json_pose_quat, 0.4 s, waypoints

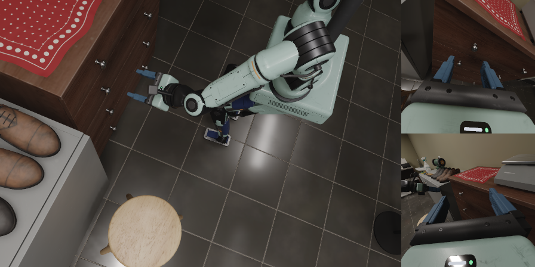R 343 -7 1046, 66 75 -7, 75 -66 4, 94. L 380 413 927, 85 -14 -51, 3 -95 32, 62. Camera 203 819 1789, -6 -37 -93, -92 -35 19
{"right": {"position": [0.343, -0.007, 1.046], "rotation": [0.268, -0.661, -0.313, -0.627], "gripper": 0.094}, "left": {"position": [0.380, 0.413, 0.927], "rotation": [0.134, 0.865, 0.093, 0.475], "gripper": 0.062}}

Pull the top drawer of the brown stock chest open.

{"left": {"position": [0.494, 0.351, 0.847], "rotation": [0.222, 0.893, 0.094, 0.381], "gripper": 0.063}}
